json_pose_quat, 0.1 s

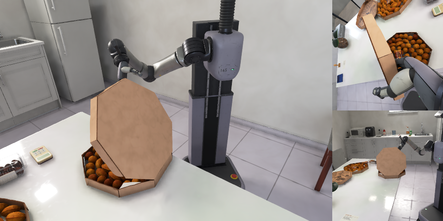R 282 -444 316, 64 73 -24, 34 -54 -77, 56, tips 13 5 104, 18 74 105, 4 72 106, -10 74 102. Camera 1108 -412 642, -87 9 -49, 12 99 -4
{"arm": {"position": [0.282, -0.444, 0.316], "rotation": [0.478, -0.786, 0.021, -0.393], "gripper": 0.056, "thumb": [0.013, 0.005, 0.104], "index": [0.018, 0.074, 0.105], "middle": [0.004, 0.072, 0.106], "ring": [-0.010, 0.074, 0.102]}}

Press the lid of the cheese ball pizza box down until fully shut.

{"arm": {"position": [0.268, -0.464, 0.300], "rotation": [0.466, -0.794, 0.071, -0.383], "gripper": 0.060, "thumb": [0.013, 0.002, 0.104], "index": [0.018, 0.076, 0.105], "middle": [0.003, 0.075, 0.106], "ring": [-0.011, 0.076, 0.102]}}
